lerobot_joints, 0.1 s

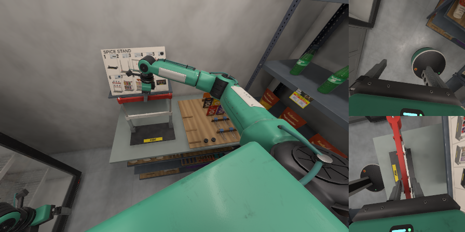R joints 76 28 -72 80 81 -87 -24, 698 -112 1189, 6 21 -97, 96 -29 0, 30. L joints 62 86 -102 124 63 -58 46, 344 439 987, 0 0 -100, 0 -100 0, 110. Torso joints 865. Base. Head -26 49. Camera 126 -32 1653, 59 -29 -75, -43 -90 0
{"right_j1.pos": 76.2, "right_j2.pos": 28.0, "right_j3.pos": -72.4, "right_j4.pos": 79.7, "right_j5.pos": 81.2, "right_j6.pos": -86.5, "right_j7.pos": -24.3, "right_grip.pos": 27, "left_j1.pos": 61.8, "left_j2.pos": 85.9, "left_j3.pos": -102.5, "left_j4.pos": 123.6, "left_j5.pos": 62.8, "left_j6.pos": -58.5, "left_j7.pos": 45.9, "left_grip.pos": 100, "t1.pos": 865.1, "forward.pos": 0.0, "left.pos": 0.0, "turn_left.pos": 0.0, "pan.pos": -25.6, "tilt.pos": 48.7}

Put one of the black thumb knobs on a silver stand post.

{"right_j1.pos": 76.8, "right_j2.pos": 28.3, "right_j3.pos": -72.0, "right_j4.pos": 80.2, "right_j5.pos": 81.6, "right_j6.pos": -87.3, "right_j7.pos": -24.1, "right_grip.pos": 27, "left_j1.pos": 61.8, "left_j2.pos": 85.9, "left_j3.pos": -102.5, "left_j4.pos": 123.6, "left_j5.pos": 62.7, "left_j6.pos": -58.4, "left_j7.pos": 45.9, "left_grip.pos": 100, "t1.pos": 865.2, "forward.pos": 0.0, "left.pos": 0.0, "turn_left.pos": 0.0, "pan.pos": -25.5, "tilt.pos": 48.8}
